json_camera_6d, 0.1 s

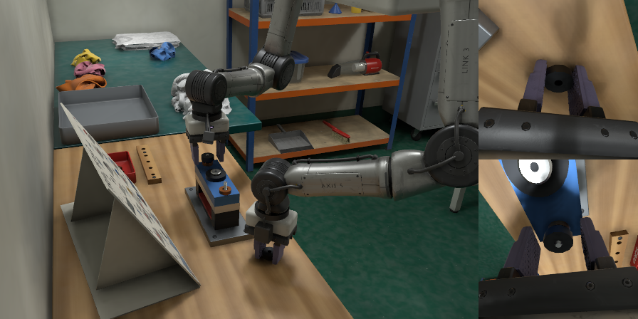R -77 -9 1120, -1 89 46, -96 11 -25, 50. L 64 196 972, -2 89 46, 89 22 -39, 29. Base. Camera 633, 2 -89 -46
{"right": {"position": [-0.077, -0.009, 1.120], "rotation": [0.276, 0.443, -0.853, -0.961, 0.114, -0.252], "gripper": 0.050}, "left": {"position": [0.064, 0.196, 0.972], "rotation": [0.450, -0.402, 0.797, 0.893, 0.221, -0.392], "gripper": 0.029}, "base": [0.000, 0.000, 0.000]}

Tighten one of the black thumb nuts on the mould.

{"right": {"position": [-0.077, -0.009, 1.120], "rotation": [0.275, 0.444, -0.853, -0.961, 0.114, -0.251], "gripper": 0.050}, "left": {"position": [0.064, 0.196, 0.972], "rotation": [0.449, -0.403, 0.797, 0.893, 0.221, -0.392], "gripper": 0.020}, "base": [0.000, 0.000, 0.000]}
